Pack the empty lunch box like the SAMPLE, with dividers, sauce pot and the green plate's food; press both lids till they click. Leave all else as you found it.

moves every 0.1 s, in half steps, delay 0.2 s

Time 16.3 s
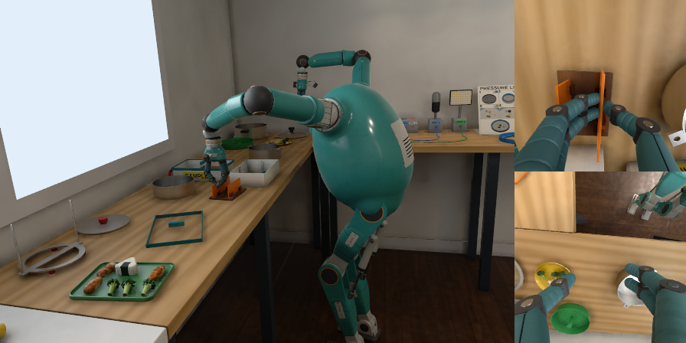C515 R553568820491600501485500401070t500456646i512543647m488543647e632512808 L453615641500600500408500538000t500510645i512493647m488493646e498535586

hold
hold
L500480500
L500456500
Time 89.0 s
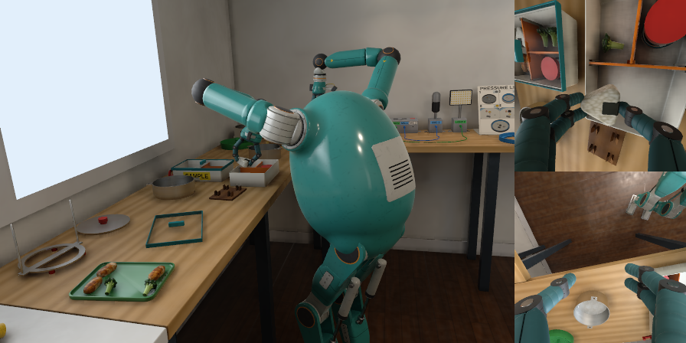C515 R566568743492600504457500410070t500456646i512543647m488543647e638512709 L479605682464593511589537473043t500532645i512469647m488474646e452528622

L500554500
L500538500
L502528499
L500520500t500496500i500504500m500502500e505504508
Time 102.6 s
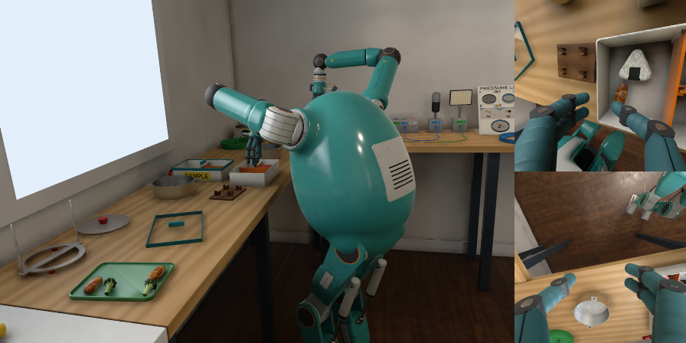C515 R566568743492600504457500410070t500456646i512543647m488543647e638512709 L486604670480589459528546584032t500525645i512476647m488476646e461533634

L388496444514448522500e445480414
L388500441514446522500
L390502440516444521500
L394504435516440521500
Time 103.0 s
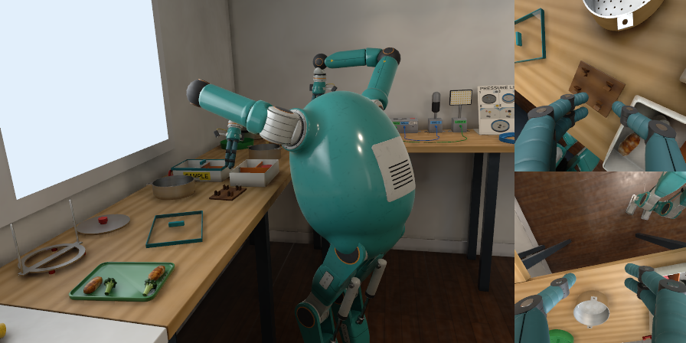C515 R566569743492600504457500410070t500456646i512543647m488543647e638512709 L462603659482591462489537592033t500526645i512475647m488475646e448528617

L396504431517438522500
L400504429517438522500
L402506425517436522500e482498409
L404508421516434521500e491498413
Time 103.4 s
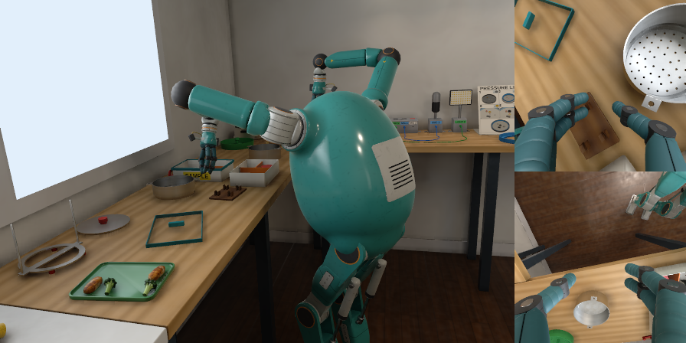C515 R565568743492600504457500410070t500456646i512543647m488543647e638512709 L439603645485593466443520580033t500526645i512475647m488475646e439527596

L408506416516432521500
L412508411516430521500
L419510407515430519500
L426510403515430519500
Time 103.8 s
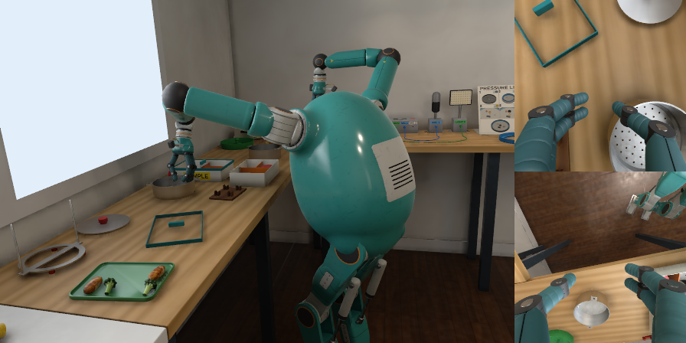C515 R566569743492600504457500410070t500456646i512543647m488543647e638513709 L418605627487595471409500542033t500526645i512475647m488475646e436527576

L434510397516428518500
L440510391515426516500
L448510386515424516500
L458510382513424516500
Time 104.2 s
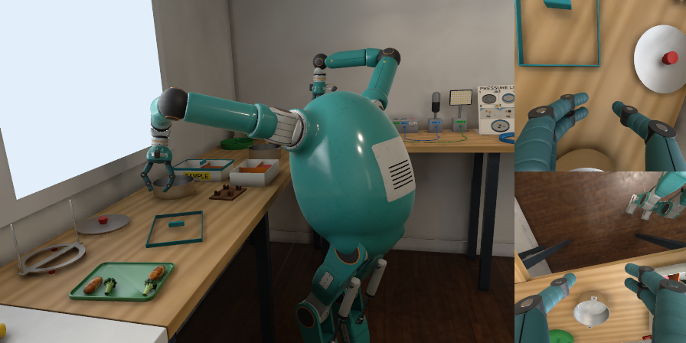C515 R565568743492600504457500410070t500456646i512543647m488543647e638512709 L402607605489596476402486488033t500526645i512475647m488475646e438530556

L468508380513426513500
L477506379513426513500
L488504377513424513500
L495502377512424511500
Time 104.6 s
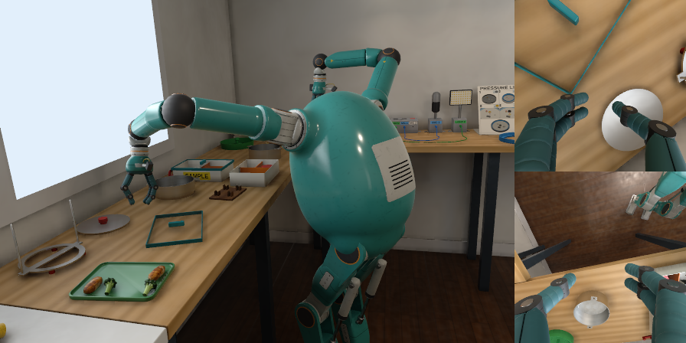C515 R565568743492600504457500410070t500456646i512543647m488543647e638512709 L393609579492598481427481435033t500526645i512475647m488475646e444534538

L505500378511426510500e556516428
L513500380510428508500
L520502380510428508500
L528500377509426506500
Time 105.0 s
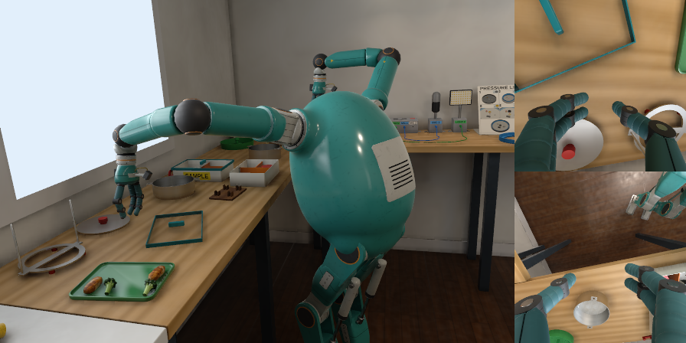C515 R565568743492600504457500410070t500456646i512543647m488543647e638512709 L393610552493599486476485404033t500526645i512475647m488475646e455536521

L533498381509428506500e567518450
L540500381508430505500e568520454
L544500384508432502500e563518462
L547500389508436502500e562500470
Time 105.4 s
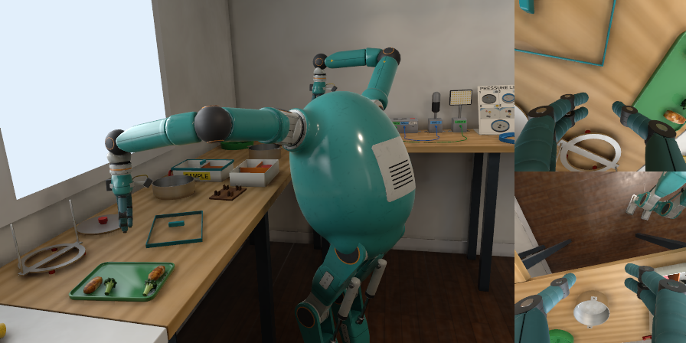C515 R566569743492600504457500410070t500456646i512543647m488543647e638512709 L399610525496599490532492405033t500526645i512475647m488475646e470540508

L552504388507436503500e555472481
L556504388506436501500e548450493
L559502393504440500500e534444502
L561502394504444500500e524448508
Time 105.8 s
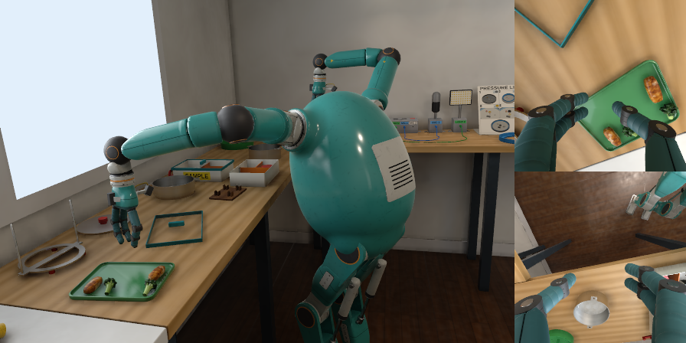C515 R565568743492600504457500410070t500456646i512543647m488543647e638512709 L410610500498600495574499432033t500526645i512475647m488475646e484540501

L561504394504446500500e510454512
L556504402504452500500e497466514
L545502426503464498500e492480510
L527502454502478499500e491490508
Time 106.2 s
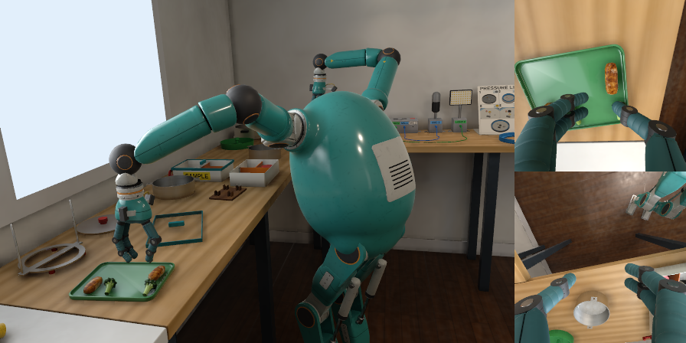C515 R566568743492600504457500410070t500456646i512543647m488543647e638512709 L423611477500600499595500469033t500526645i512475647m488475646e489529503

L512500478500490500500
hold
L500500500
hold
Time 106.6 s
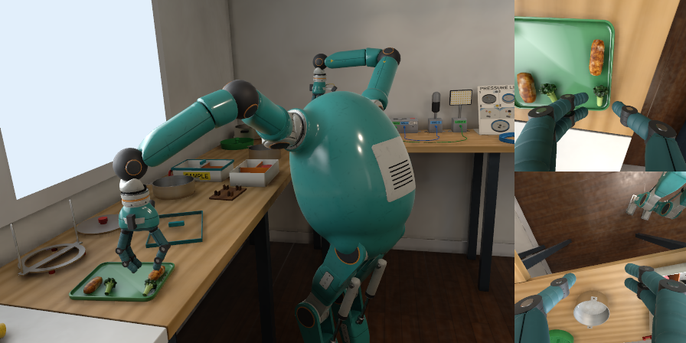C515 R566568743492600504457500410070t500456646i512543647m488543647e638512709 L428611468500600500599500483033t500526645i512475647m488475646e488526504

L501504502500502500500
L501516502500510500500e494500502
L501528502500518500500e486500504
L501540502500514500500e480504506
L501546502e475508506
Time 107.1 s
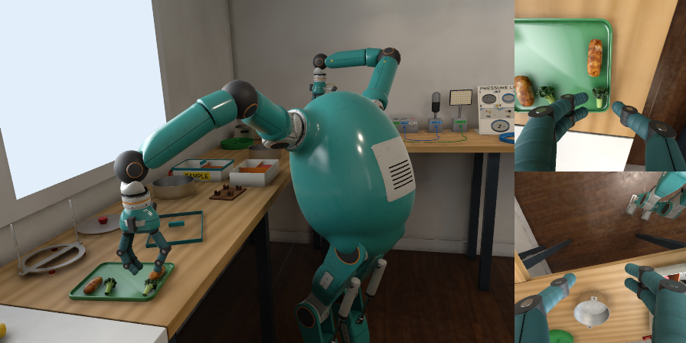C515 R566568743492600504457500410070t500456646i512543647m488543647e638512709 L428614468500600500598500478033t500526645i512475647m488475646e487526504

L500538500
L502524499
L500512500
hold
